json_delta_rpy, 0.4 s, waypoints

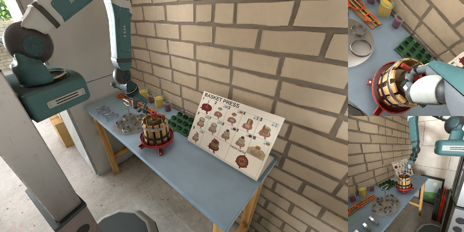R 357 -35 1043, -32 5 -95, 93 -15 -33, 0, tips 32 78 95, 28 109 122, 5 40 64. Base. Camera -130 -664 1535, 65 53 -55, 59 -80 -7

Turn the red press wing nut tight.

{"arm": {"position": {"x": 56.4, "y": -30.9, "z": -0.5}, "rotation": {"roll": 0.0, "pitch": 0.1, "yaw": -3.5}, "thumb": {"thumb_x": 0.8, "thumb_y": 0.0, "thumb_z": -0.3}, "index": {"index_x": 1.1, "index_y": 1.8, "index_z": -0.9}, "middle": {"middle_x": 0.2, "middle_y": -0.8, "middle_z": 0.5}}, "base": {"forward": 0.2, "left": 0.0, "turn_left": 0.0}}
